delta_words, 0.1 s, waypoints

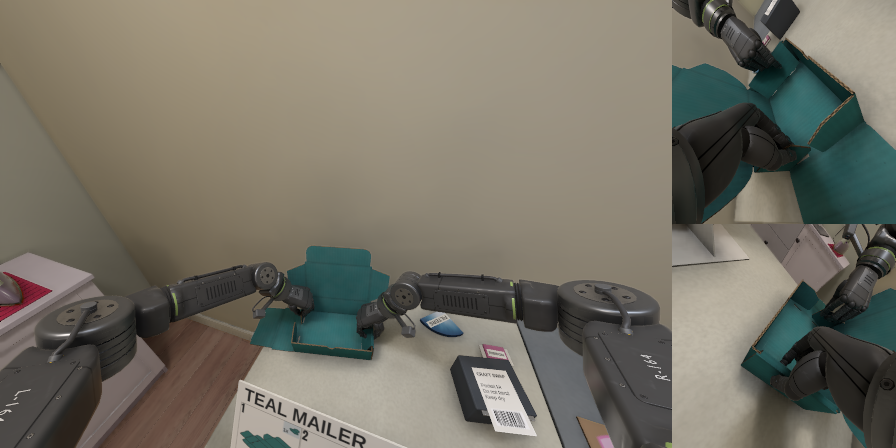R 94 601 346, 13 99 -2, -98 13 14, 5, tips 14 28 103, 14 52 104, 5 38 52, -8 36 47, -18 35 43. L -99 601 413, -2 99 16, -100 -2 -1, 0, tips 12 -31 104, 17 -40 105, 4 -42 105, -11 -42 103, -24 -42 93. Base. Camera 1450, 0 55 83, 100 0 0

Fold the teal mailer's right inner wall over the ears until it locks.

R right 2 down 4 away 2 tipright 1 close 4t505529486i505471484m500500500r500499500l501499500 L left 2 away 1 tipaway 0t505465479i499518490m500509495r502508496l502504498 B500500500
